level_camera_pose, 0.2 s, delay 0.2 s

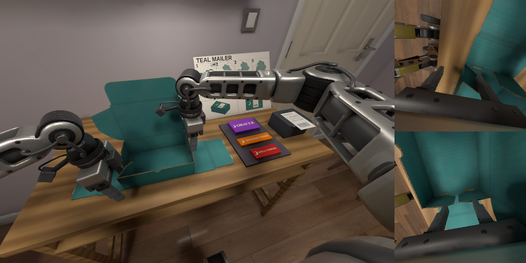R -23 352 349, -2 100 1, -31 -2 95, 56. L -222 379 204, 18 98 0, -31 5 95, 75. Base. Head -17 41. Camera 434, 0 66 75, 100 0 0
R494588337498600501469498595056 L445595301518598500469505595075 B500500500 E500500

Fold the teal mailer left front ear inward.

R495590337499600500469500595058 L454596304509599510469493595030 E501500
